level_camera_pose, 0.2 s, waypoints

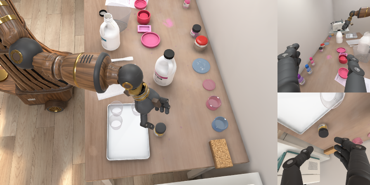R 96 774 303, 42 89 -20, 52 -5 86, 57, tips 0 -38 145, 23 37 146, 0 37 146, -23 37 146. L 86 657 1174, 45 12 -89, -88 27 -40, 126, tips 0 76 145, 23 -74 147, 0 -74 147, -23 -74 147. Camera 1677, 3 89 46, 100 -4 0
R524694326542589480552495586057t500500500i500500500m500500500r500500500 L522664543545512411412527460126t500500500i500500500m500500500r500500500

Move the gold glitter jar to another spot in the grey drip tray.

R524694326542588480551495586061t500498500i500502500m500502500r500502500
